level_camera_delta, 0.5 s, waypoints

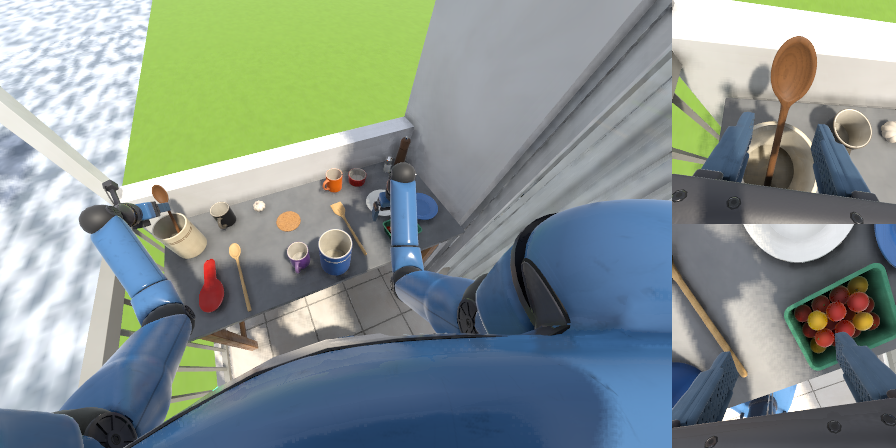R 200 709 504, 0 100 5, 99 0 16, 94. L -616 614 462, -18 71 68, 97 0 26, 56. Base. Camera 850, 0 84 55, 100 0 0

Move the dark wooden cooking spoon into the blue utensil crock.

R500500500 L490545537500500501500 B500500500
